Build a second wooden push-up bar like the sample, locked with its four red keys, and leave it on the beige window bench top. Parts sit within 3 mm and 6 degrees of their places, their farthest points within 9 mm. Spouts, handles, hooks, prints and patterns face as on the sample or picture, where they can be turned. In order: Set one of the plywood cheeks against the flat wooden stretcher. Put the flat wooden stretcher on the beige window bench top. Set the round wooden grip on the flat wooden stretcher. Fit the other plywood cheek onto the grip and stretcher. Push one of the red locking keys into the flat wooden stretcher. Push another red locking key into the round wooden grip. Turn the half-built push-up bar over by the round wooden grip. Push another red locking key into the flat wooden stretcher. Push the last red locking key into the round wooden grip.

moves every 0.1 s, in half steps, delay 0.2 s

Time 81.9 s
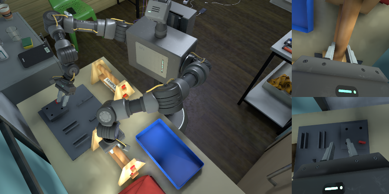C556 R377747406461578451424503565038e374675489 L462745338500600500427500432032e521662357

R461518541512536490500e513474484
R463520537512534490500e508482488
R470520529509528491500e502498492
R480518521505520494500e501502494
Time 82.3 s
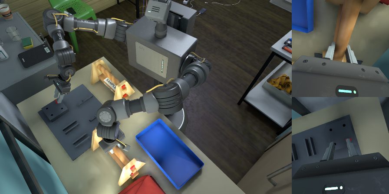C556 R369751414456584469443501582038e375671487 L462745338500600500427500432032e521662357

R487512516504514497500e499502497
R494504508
hold
hold
